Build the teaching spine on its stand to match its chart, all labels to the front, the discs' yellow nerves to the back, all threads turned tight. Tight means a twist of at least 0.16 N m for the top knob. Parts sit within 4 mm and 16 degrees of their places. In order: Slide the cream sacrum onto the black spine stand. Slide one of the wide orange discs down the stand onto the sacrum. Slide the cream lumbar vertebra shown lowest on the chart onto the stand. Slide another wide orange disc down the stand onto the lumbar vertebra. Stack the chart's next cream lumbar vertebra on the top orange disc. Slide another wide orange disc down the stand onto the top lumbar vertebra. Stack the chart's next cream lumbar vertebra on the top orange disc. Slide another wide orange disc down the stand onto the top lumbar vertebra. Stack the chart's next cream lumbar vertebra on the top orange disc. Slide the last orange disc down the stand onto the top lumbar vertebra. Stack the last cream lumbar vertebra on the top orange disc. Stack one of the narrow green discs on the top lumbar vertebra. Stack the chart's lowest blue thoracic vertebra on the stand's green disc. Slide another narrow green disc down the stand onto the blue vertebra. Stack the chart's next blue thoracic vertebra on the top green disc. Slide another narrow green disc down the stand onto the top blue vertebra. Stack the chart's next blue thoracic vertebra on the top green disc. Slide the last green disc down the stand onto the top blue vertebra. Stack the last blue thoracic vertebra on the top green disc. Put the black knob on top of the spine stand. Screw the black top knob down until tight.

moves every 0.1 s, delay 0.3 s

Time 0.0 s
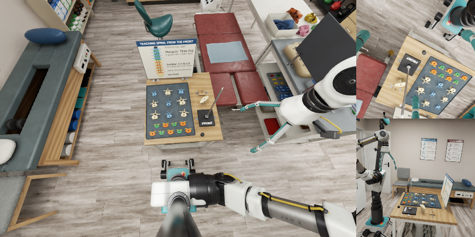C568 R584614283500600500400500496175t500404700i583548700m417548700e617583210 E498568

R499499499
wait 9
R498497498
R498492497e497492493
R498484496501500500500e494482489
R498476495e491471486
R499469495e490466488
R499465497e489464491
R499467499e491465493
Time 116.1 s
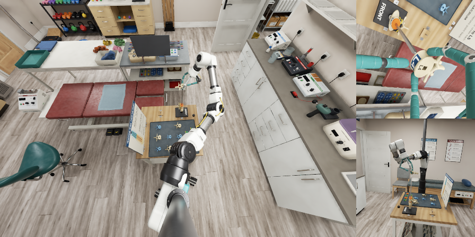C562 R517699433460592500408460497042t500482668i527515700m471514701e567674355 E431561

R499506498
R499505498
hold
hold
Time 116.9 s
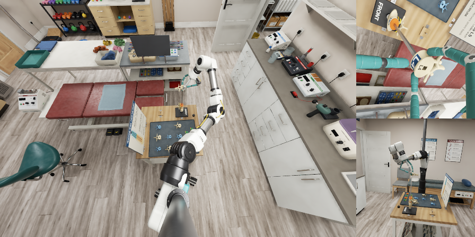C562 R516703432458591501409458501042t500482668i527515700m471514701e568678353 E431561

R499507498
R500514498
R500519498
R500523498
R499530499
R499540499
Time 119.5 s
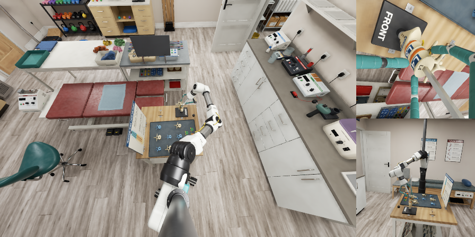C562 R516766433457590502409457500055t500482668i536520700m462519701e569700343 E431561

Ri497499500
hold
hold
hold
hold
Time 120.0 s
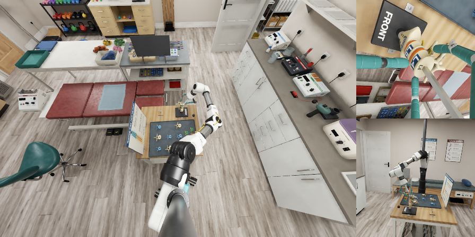C562 R516766433458591502409458500056t500482668i537521700m463521700e569700343 E431561

R500498498
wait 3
R508497498
R518496498
R530494495
R537494489e509499492
R535496473
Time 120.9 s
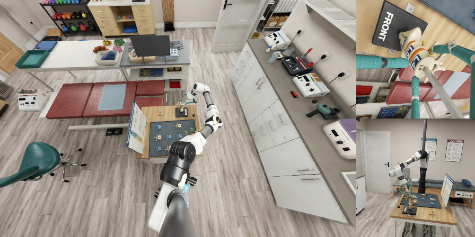C562 R518765432458591502409458500056t500482668i537521700m463521700e569699343 E431561

R528499456
R519503442
R514507435
R511514433499500499500
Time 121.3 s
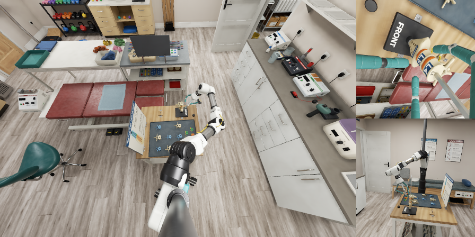C562 R529764428457590502410457500056t500482668i537521700m463521700e573699338 E431561

R511520434e517517445
R511526436499500499500e512517446
R512531438499500499500e509517446
R512534440499500498500e502521447
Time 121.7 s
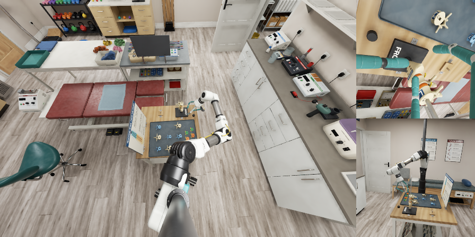C562 R534767408458591503409458500056t500482668i537521700m463521700e583704321 E431561

R512535441e495526446
R512535441499500498500e492524446
R512535442
R512534444499501498500
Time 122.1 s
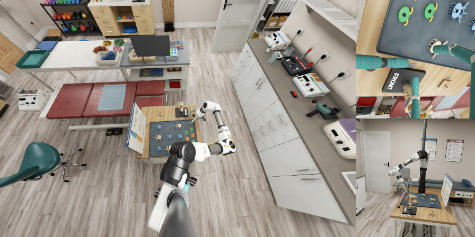C562 R538777389460592502408460501056t500482668i537521700m463521700e587709301 E431561

R511533447
R509528455
R507521464499500499500
R504512478
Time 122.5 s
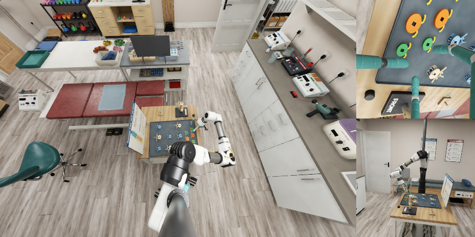C562 R543789371461592502408461502056t500482668i537521700m463521700e586716283 E431561

hold
hold
R499500499
hold
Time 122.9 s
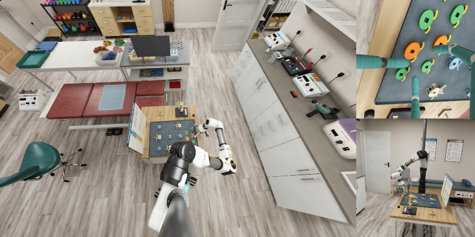C562 R546796361462593501407462502056t500482668i537521700m463521700e585716271 E431561

hold
hold
hold
R498499501
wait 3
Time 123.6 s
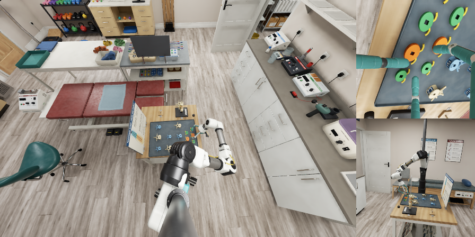C562 R546797360462593501407462502056t500482668i537521700m463521700e585716271 E431561

hold
R502507499
R505514500
R506522500500501500500
R504524500
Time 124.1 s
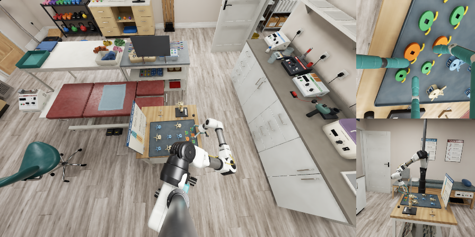C562 R546797360462593501407462502056t500482668i537521700m463521700e585716271 E431561

R502522499
R500518499
R499512499
Re496506504
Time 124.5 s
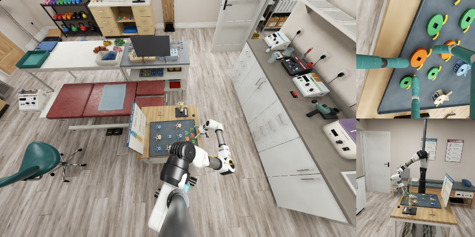C562 R547803361462592501408462503056t500482668i537521700m463521700e583718271 E431561

hold
hold
hold
Ri494497499m506497499
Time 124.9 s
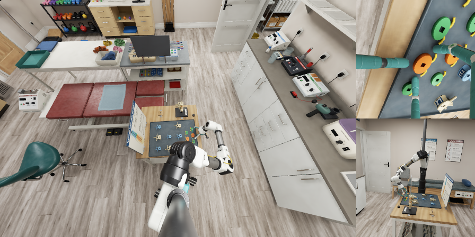C562 R548808360462593501408462503056t500482668i537521700m463521700e582720272 E431561

Ri495497500m506497500
Ri495497500
Ri496498500m504498500
Ri496498500m505498500
Ri496498500m505497500
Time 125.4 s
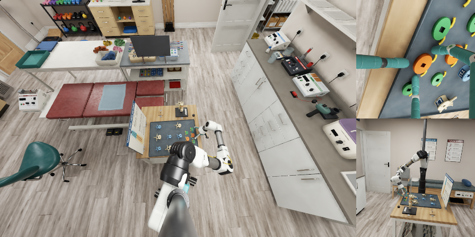C562 R548808360462593501407462503050t500482668i533519699m467519700e582720272 E431561

Ri496498500m505497500
Ri496498500
Ri496498500
Ri496498500
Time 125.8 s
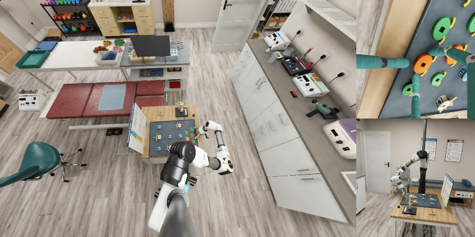C562 R548807361462593501408462503044t500482668i529517700m471517700e582720272 E431561

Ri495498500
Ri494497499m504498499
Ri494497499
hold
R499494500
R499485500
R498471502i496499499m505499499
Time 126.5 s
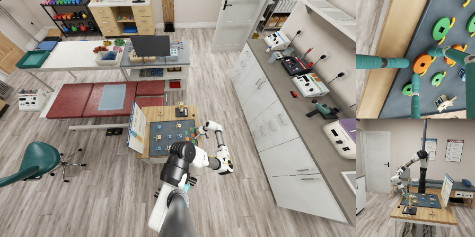C562 R548807360462593501408462503042t500482668i527516700m472516700e582720272 E431561

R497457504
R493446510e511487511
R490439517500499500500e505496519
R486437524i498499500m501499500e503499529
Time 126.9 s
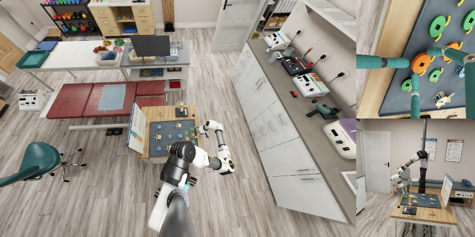C562 R548802361462593501407462503041t500482668i527514700m471515700e583719271 E431561

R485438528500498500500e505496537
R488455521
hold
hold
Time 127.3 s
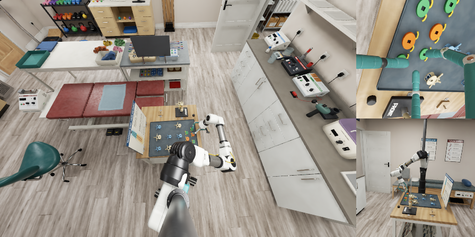C562 R545784367462593501407462503036t500482668i523514699m476514699e585716275 E431561

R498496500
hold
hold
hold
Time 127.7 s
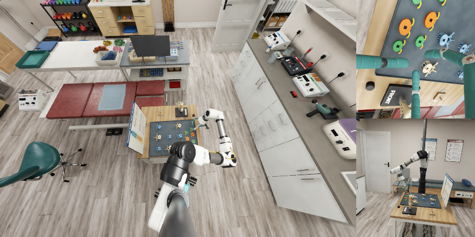C562 R543775370463593501407463502035t500482668i522513699m476514699e587714281 E431561

Ri504502500m495503500
Ri505502500
Ri505502500m495503500
Ri505503500m495503500
Ri505503500m496502500
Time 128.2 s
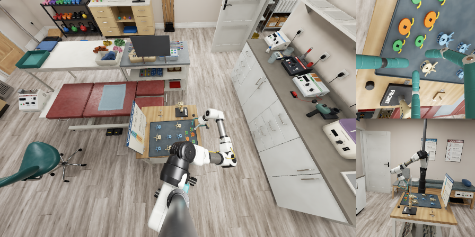C562 R543775370462593501407462501038t500482668i524514699m474515699e587714281 E431561

Ri505503500
hold
hold
hold
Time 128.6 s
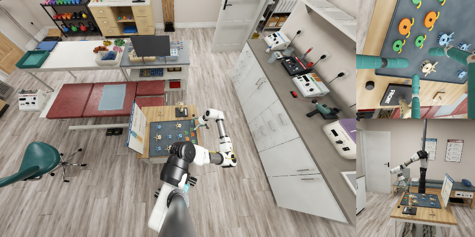C562 R543775370462593501407462501047t500482668i530518699m468519699e587714281 E431561

R500507497500498500500
R502515494500496500500
R505527491500494500500
R507535489500492500500
R509540487500491500500
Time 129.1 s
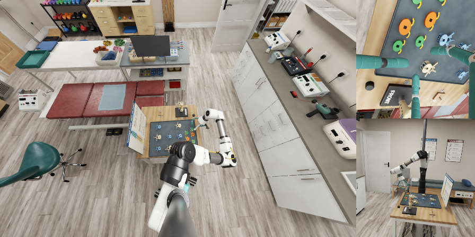C562 R543776370462593500407462501049t500482668i532519699m468519699e587714281 E431561

R508540487500491499500
R507535488500492499500
R505527491500494499500
R503517494
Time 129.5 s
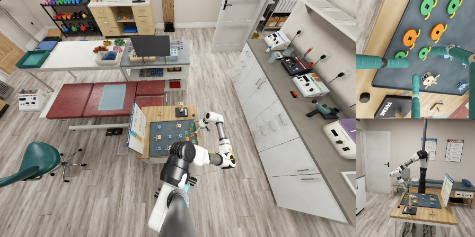C562 R545787367462592497408462492049t500482668i532519699m468519699e586716280 E431561

R501508497500498500500
Re497504503
hold
hold
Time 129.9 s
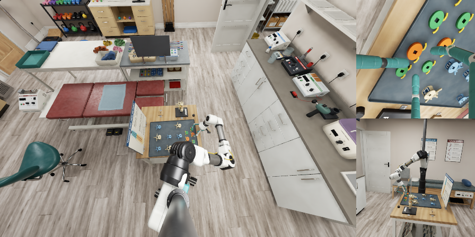C562 R548796364463593494408462487049t500482668i532519699m468519699e585717279 E431561

hold
R499507499
R499515499
R499523499
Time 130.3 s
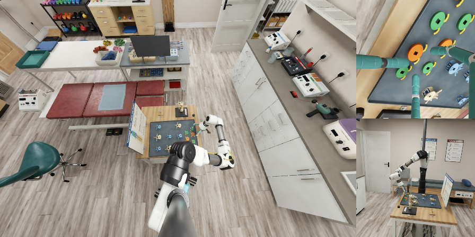C562 R548796364463593494408462486049t500482668i532519699m468519699e584718279 E431561

R499525500
R499522499
R499518499
R499511499
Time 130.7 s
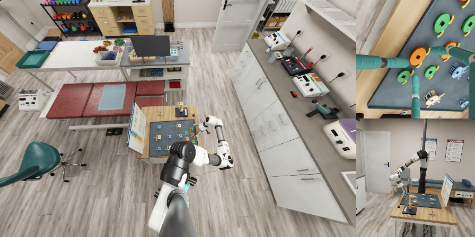C562 R548801364463593494409462486049t500482668i532519699m468519699e583719279 E431561

hold
hold
hold
hold
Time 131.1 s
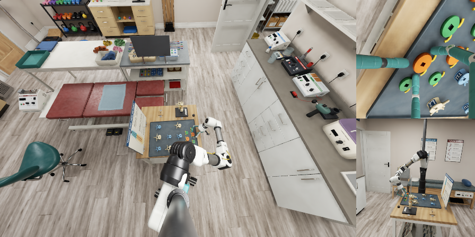C562 R548807364462592494409462486049t500482668i532519699m468519699e581721280 E431561

Ri496498500m503498500
hold
Rm503498500
Ri496498500m504498500
hold
Ri497498501m503498501
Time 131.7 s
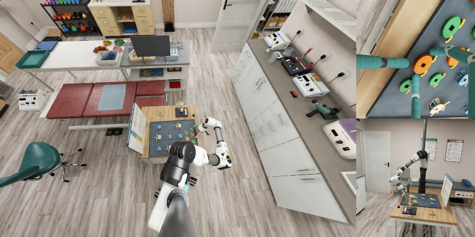C562 R548808364463593494408462486046t500482668i530517699m470517699e581721280 E431561

hold
Ri497498501m503499501
Ri495497500m505498500
Ri493497499m507497499
hold
Rm507498499
